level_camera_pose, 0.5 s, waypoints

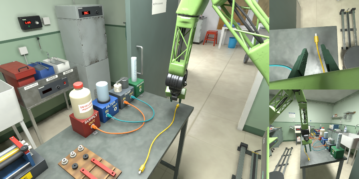R 252 589 892, 19 86 48, 93 0 -37, 42. Base. Camera 662, -1 49 87, 100 2 0
R563647473519586548593500463042 B500500500

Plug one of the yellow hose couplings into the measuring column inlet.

R566647474521585548591500459042
